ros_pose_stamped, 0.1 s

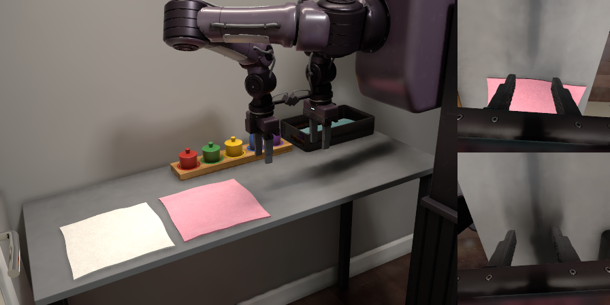R 339 53 113, 0 0 -100, 100 -6 0, 50. L 351 239 114, 0 0 -100, -100 6 0, 50. Base. Camera -656 821 646, 83 -39 -41, -45 -89 -7
right_pose: {position: {x: 0.3392, y: 0.0527, z: 0.1129}, orientation: {x: -0.728, y: -0.686, z: 0.001, w: 0.001}}
right_gripper: {position: 0.0503}
left_pose: {position: {x: 0.3509, y: 0.2391, z: 0.1139}, orientation: {x: -0.687, y: 0.727, z: 0.001, w: 0.000}}
left_gripper: {position: 0.0505}
base: {forward: 0.0000, left: 0.0000, turn_left: 0.000}

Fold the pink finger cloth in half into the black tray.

right_pose: {position: {x: 0.3390, y: 0.0552, z: 0.1127}, orientation: {x: -0.727, y: -0.686, z: 0.001, w: 0.000}}
left_pose: {position: {x: 0.3509, y: 0.2416, z: 0.1132}, orientation: {x: -0.687, y: 0.726, z: -0.001, w: -0.001}}
base: {forward: 0.0000, left: 0.0301, turn_left: 0.000}
